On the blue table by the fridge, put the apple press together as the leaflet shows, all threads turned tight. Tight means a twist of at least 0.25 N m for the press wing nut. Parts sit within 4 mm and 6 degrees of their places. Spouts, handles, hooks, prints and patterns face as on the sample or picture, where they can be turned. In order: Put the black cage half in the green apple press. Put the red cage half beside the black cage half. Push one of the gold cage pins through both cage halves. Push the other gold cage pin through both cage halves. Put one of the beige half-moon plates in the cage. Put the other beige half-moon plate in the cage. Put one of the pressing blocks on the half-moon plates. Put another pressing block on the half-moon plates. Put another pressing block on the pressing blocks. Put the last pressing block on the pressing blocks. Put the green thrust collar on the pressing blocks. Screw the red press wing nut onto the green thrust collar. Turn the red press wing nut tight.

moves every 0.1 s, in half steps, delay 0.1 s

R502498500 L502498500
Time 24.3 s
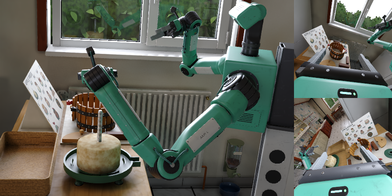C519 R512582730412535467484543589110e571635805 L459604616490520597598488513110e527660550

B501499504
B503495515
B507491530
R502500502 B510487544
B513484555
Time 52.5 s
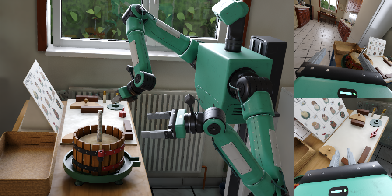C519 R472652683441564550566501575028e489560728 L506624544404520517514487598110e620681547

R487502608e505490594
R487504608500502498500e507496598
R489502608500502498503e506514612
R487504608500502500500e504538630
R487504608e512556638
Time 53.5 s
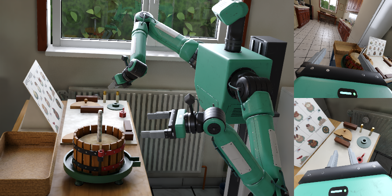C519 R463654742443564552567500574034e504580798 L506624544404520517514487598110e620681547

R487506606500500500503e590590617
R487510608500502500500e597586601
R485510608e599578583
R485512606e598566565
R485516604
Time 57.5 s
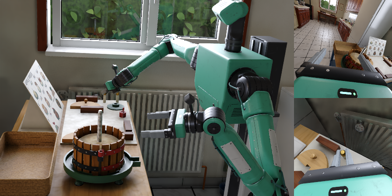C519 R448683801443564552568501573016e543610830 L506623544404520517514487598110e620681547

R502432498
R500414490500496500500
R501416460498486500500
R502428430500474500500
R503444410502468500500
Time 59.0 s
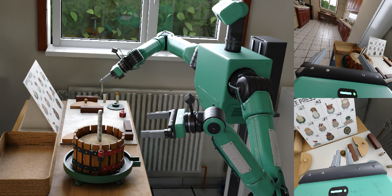C519 R449648739423564498498500600016e529603823 L506623544404520516514487598110e620681547

R507484398500462500500
R507482400498464500500
R509484400498464500500
R509484400500462502500e451476462
R509484400500462502500e449474454
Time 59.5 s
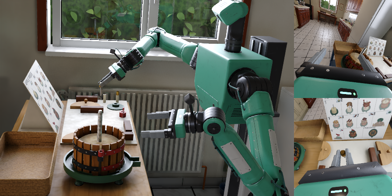C519 R451644710429564471463501593016e515597814 L506623544404520516514487598110e620681547

R509482400498464500500e451474454
R511482400498464500500e452476448
R511484400500462500500e452474444
R511484400500462500500
R511484402500464500500
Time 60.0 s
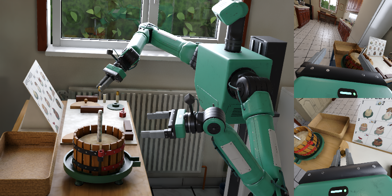C519 R453640682443564448433500574016e502590799 L506623544404520516514487598110e620681547

R513486402498464500500e458476437
R513486402498462500500e460474433
R513486404500462500500e462474429
R513490404500464500500e462478425
R513494404498464502500e464488421
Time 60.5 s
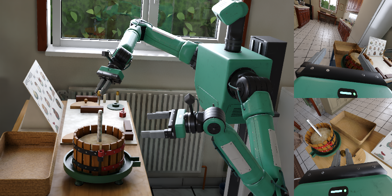C519 R456637654465564432411501546016e491583780 L506623544404520516514487598110e620681547

R513498404498464502500
R513506408500464500500
R511516418500468500500
R510524434498472500500
R507526460498482500500
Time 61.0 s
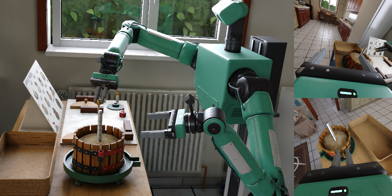C519 R459640629489564424401501515016e482590760 L506624544404520517514487598110e620681547

R505526484498492502500
R504514498500498502500
hold
R502498502
hold
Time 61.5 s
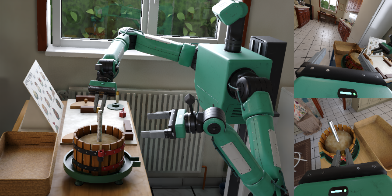C519 R460644625493564423400500509016e481593757 L506623544404520517514487598110e620681547

hold
hold
R502498506
hold
hold
R502498504
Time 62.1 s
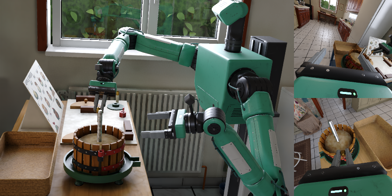C519 R459644625493564423400500509016e481593758 L506624544404520517514487598110e620681547

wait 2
R502504500
R500512500
R500512500
R502510502
R502510502
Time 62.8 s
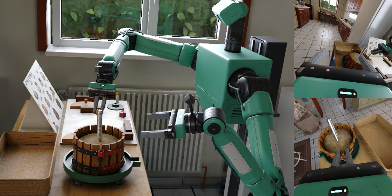C519 R459647625493564423400500509016e480594757 L506624544404520517514487598110e620681547

R502512502
R502518502
R502526502e498510498
R502528502e496514492
R502528502e496518494
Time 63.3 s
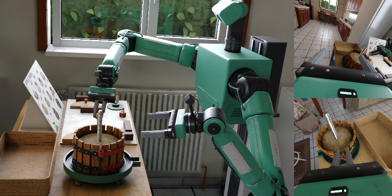C519 R459653625493564423400500509016e480597756 L506624544404520517514487598110e620681547

R502524504e498514498
R502520504e498512496
R502514502e498510496
R502510502e498510496
Re500506500
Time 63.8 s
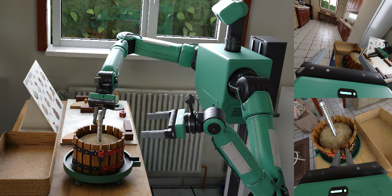C519 R459659625493564423400500509016e479599756 L506624544404520517514487598110e620681547

R502502504
hold
hold
R502502504500500500522
hold
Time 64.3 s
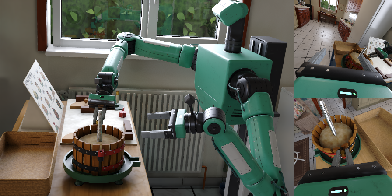C519 R459659625493563423400500509016e479600756 L506624544404520517514487598110e620681547

R502500502
hold
R502494504
R504480512
R503462522
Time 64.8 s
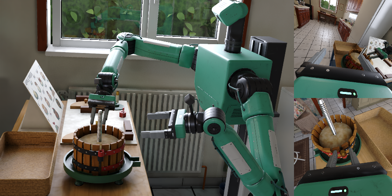C519 R459658625493564423400500509038e480599757 L506624544404520517514487598110e620681547

R505454546502504498500
R506454572504510496500
R509464592504514496500e530464575
R509476604504516496500e537468583
R509486610506518494500
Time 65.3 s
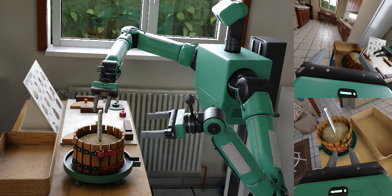C519 R460648643488566426402502517038e487590776 L506623544404520517514487598110e620681547

R507494610508520494500
R507498610508520494500
R508500612508522492500e555500580
R508502612508522492500e561504582
R508504610508520494500e564512576
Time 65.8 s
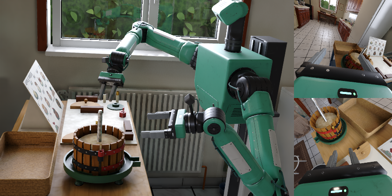C519 R462647674478572434407506537038e503589800 L506623544404520517514487598110e620681547

R507506610508520494500e568520574
R507508610508522494500e572522570
R509508610508522494500e576524566
R509506610508522494500
R509506610508520492500
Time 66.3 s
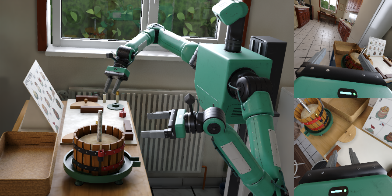C519 R464649704470577444417508555038e524597820 L506623544404520517514487598110e620681547

R508508612508520492500
R508508612508522494500
R509506610510522494500
R509506610510522494500
R508506610508522494500
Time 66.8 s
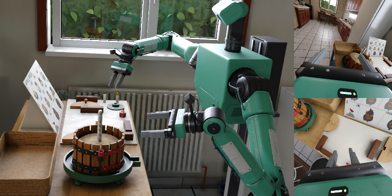C519 R466651735465583457431508572038e547609831 L506623544404520517514487598110e620681547

R508506612508522494500
R508506612508520494500e566542510
R508510612508520492500e558540506
R509512610508522492500e554534504
R507514610510522494500e550530502
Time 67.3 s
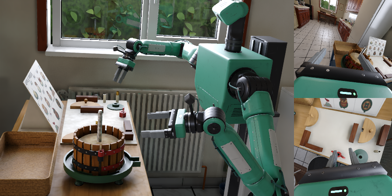C519 R468654766463588470447507585038e567621834 L506623544404520517514487598110e620681547

R507516608510522494500e546522501
R509520608508522494500e542518499
R507526604508520494500e536514499
R505534590508518496500e524510497
R502540570506514496500e518506499
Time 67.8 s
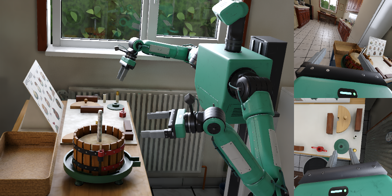C519 R470660795463591484465502594038e578626834 L506623544404520517514487598110e620681547

R499538542504508498500e510500500
R499530520502504500500e504500500
R502514506502502500500
R502502500
hold
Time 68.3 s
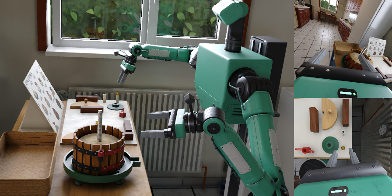C519 R470668804463592488471500596038e579626834 L506623544404520517514487598110e620681547

hold
hold
hold
R502496496
hold
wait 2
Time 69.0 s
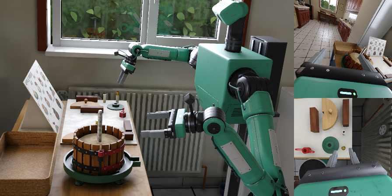C519 R470668803463592489471500596038e579626834 L506623544404520517514487598110e620681547

R498514498
R496532496
R494544496
R492550496500502500500e486498500
R492544498e488500500
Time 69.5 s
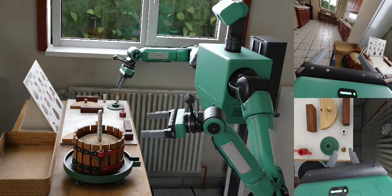C519 R468677802464592489471500596038e577625834 L506623544404520517514487598110e620681547

R496534498e490498500
R498522498
R500514498
hold
R502500500
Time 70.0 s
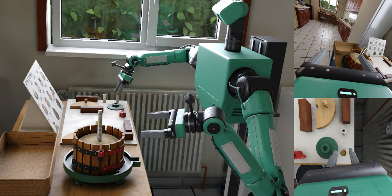C519 R467684802463592489472500596038e576625834 L506623544404520517514487598110e620681547

R502498500500500500462
hold
hold
hold
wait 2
R502478498
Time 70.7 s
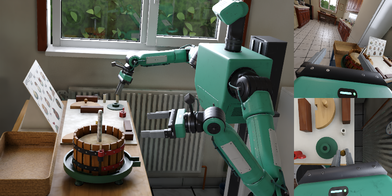C519 R467684802464592489472500596016e576625834 L506623544404520517514487598110e620681547

R502456498
R502432498e500502500
R500416490500498500500e494504500
R501414464500494500500e478498499
R502422436500490500500
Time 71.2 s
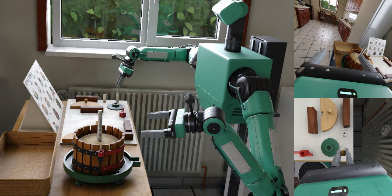C519 R467668800464592488470500596016e575625834 L506623544404520517514487598110e620681547

R503436414500488500500
R501448404500486500500
R503458400500484500500
R503464398498486500500e440472494
R503466396498486500500e432470490
